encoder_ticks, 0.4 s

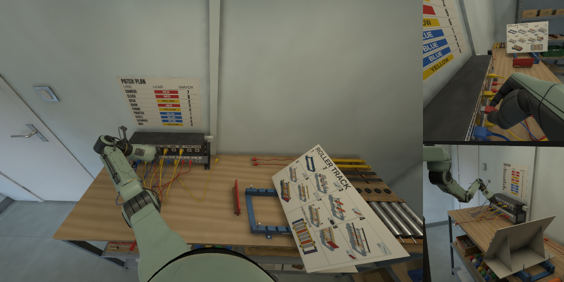R joints -43 52 55 -49 -110 142, 709 327 165, 61 -5 -79, -20 -97 -10, 1, tips 15 43 149, 21 72 151, 8 54 76, -14 51 68. Torso joints 644. Base. Head 0 41. Camera 114 1 782, 75 0 -66, 0 -100 0
1561,2634,2676,1493,793,3669,1,15,43,149,21,72,151,8,54,76,-14,51,68,644,0,0,2048,2051,2519

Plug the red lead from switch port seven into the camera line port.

1569,2668,2608,1505,805,3695,0,19,53,146,23,62,148,8,54,76,-14,51,68,644,0,0,2048,2051,2519
